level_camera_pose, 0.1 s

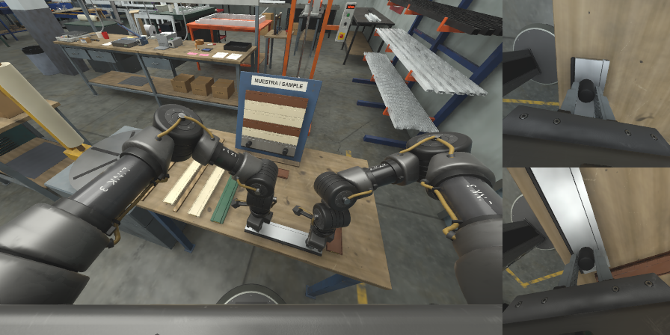R 218 639 205, 0 100 0, 43 0 90, 28. L 29 639 266, 0 100 0, 44 0 90, 28. Base. Head 0 49. Camera 680, 0 75 66, 100 0 0
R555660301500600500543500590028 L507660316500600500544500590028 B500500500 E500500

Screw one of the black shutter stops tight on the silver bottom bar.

R555660301500600499582500558000 L507660317500600500582500558000
